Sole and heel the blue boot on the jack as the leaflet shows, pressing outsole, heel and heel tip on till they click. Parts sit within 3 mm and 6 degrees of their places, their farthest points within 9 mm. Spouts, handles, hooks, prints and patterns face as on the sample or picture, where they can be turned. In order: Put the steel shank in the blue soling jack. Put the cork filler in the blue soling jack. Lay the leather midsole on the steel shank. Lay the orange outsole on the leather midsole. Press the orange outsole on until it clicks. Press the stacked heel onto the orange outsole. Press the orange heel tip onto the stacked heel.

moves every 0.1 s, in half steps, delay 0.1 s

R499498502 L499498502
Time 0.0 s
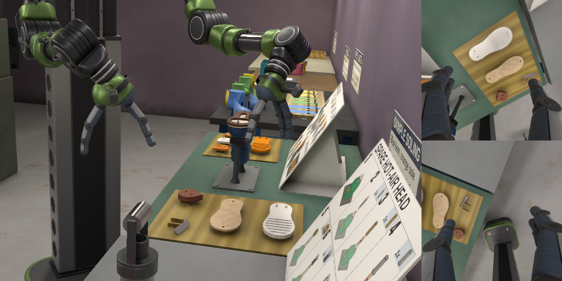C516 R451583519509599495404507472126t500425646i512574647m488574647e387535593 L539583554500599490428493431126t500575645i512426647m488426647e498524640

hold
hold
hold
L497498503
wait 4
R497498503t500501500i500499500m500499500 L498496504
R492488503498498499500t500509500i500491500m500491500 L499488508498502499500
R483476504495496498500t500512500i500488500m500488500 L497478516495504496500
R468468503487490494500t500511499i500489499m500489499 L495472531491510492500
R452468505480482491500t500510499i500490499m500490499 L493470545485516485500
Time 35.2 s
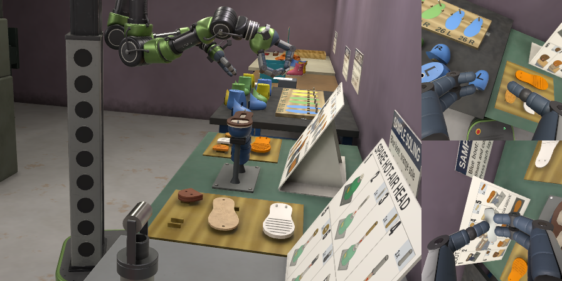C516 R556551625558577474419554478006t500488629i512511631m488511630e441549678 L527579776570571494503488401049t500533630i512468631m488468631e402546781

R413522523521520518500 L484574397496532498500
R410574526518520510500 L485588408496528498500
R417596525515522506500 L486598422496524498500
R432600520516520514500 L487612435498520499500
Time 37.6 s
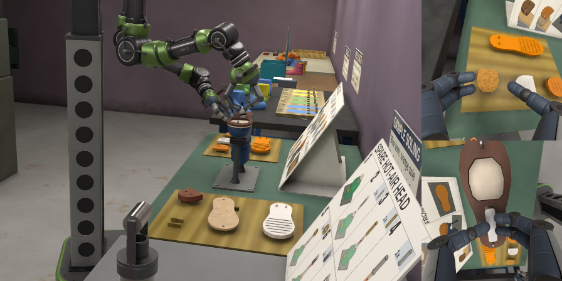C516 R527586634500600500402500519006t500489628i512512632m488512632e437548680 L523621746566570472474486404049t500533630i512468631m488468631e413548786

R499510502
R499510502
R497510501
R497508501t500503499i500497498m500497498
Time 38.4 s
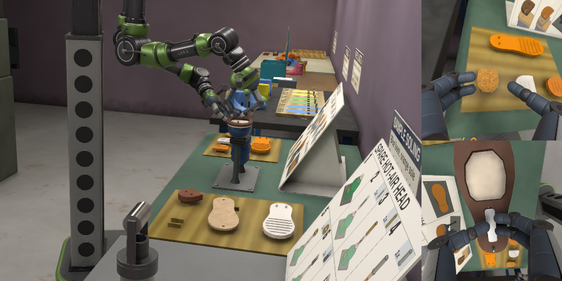C516 R528590635500600500402500519006t500489629i512512632m488512631e436548680 L523621746566570472474486404049t500533630i512468631m488468631e413548786

hold
Rt500501499i500498499m500498499
Rt500500499i500499500m500500501
Rt500498500i500502500m500502500
Rt500497500i500504500m500503500
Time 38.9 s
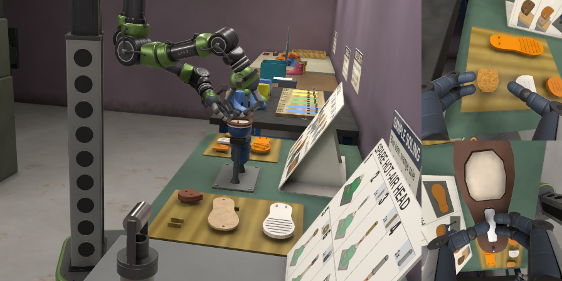C516 R528590635500600500402500519006t500488628i512511632m488512631e436548680 L523621746566570472474486404049t500533630i512468631m488468631e413548786

Rt500496501i500505500m500505500
Rt500497501m500503500
Rt500498501i500502499m500502499
Ri500500499
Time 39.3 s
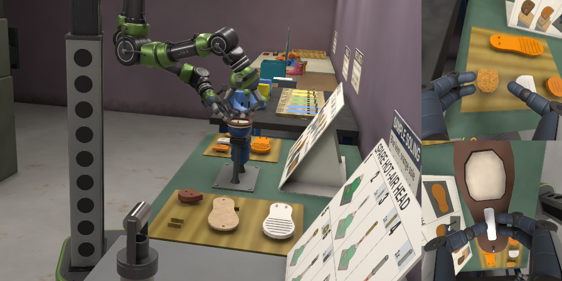C516 R528590635500600500402500519014t500484629i512516632m488516632e436548680 L523621746566570472474486404049t500533630i512468631m488468631e413548786

R498496499t500499500 L500500500501500503500
R498492499 L503504499501500507500
R498480499 L505506498505500513500
R497466501 L508510497509500524500
R501454498499496497500 L510510498512500532500
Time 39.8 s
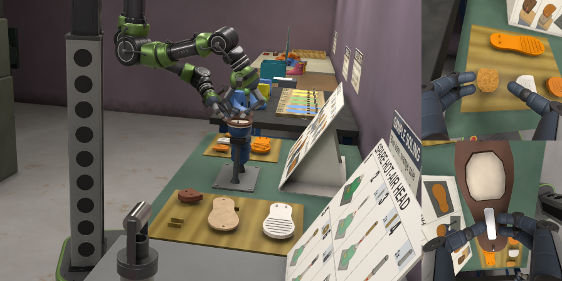C516 R527589634500600500402500519016t500483629i512516631m488516631e436548680 L523622746564572473474486404049t500533630i512468631m488468631e414548786

R504448495495490491500 L512512497515500540500
R508450492490482483500 L512512497516498542500
R510458491486474477500 L514514497518498545500
R512466488482470472500 L512514499517498547500
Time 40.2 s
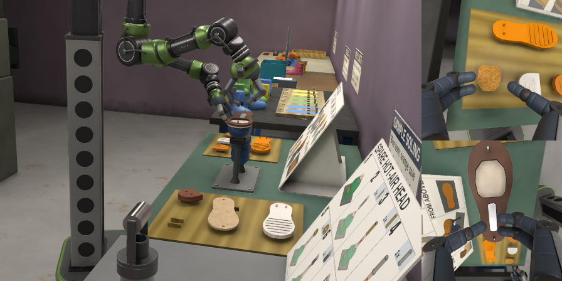C516 R528581634504600498401505514016t500483629i512516631m488516631e437548680 L525624746548585479477489403049t500533630i512468631m488468631e422549786

R513472486480468471500 L512514499517500547500
R515476485478468471500 L512514499517500547500
R518478484475468472500 L511516496518500545500
R518480484474470474500 L508516497516500542500
